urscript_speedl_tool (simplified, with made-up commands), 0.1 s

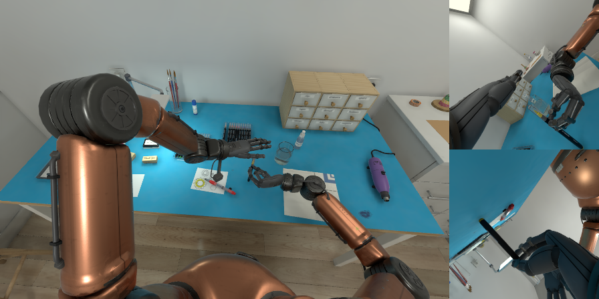R 107 609 420, -60 0 80, -80 1 -60, 6, tips 13 28 105, 20 47 105, 5 47 105, -8 36 46. L 89 534 413, 45 88 17, -82 48 -30, 26, tips 51 -84 64, 22 -119 83, 4 -126 88, -14 -115 89. Camera 1459, 0 76 65, 100 0 0

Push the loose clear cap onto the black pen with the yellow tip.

right: speedl(in_tool([0.000, 0.000, 0.000, 0.00, 0.00, 0.00]), a=5)
right: rq_move(255)
right: set_thumb([0.000, 0.000, 0.000])
right: set_index([0.000, 0.000, 0.000])
right: set_middle([0.000, 0.000, 0.000])
right: set_ring([0.000, 0.000, 0.000])
left: speedl(in_tool([0.002, -0.010, 0.019, 0.00, 0.00, 0.00]), a=5)
left: rq_move(175)
left: set_thumb([-0.030, -0.012, 0.006])
left: set_index([0.000, 0.000, 0.000])
left: set_middle([0.000, 0.000, 0.000])
left: set_ring([0.000, -0.025, -0.026])
